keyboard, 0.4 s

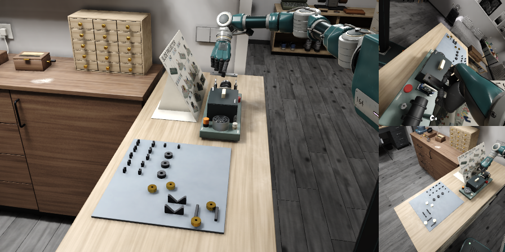R 151 536 1382, -2 100 -1, -17 -2 -98, 8, tips 18 31 106, 18 62 108, 6 45 62, -10 42 56, -22 42 51. Base. Camera 695, 1 49 87, 100 -2 0

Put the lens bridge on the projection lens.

> d21 f21 w52 q2 x8 thumb 1 0 1 index 1 -1 -1 ring 0 1 -1
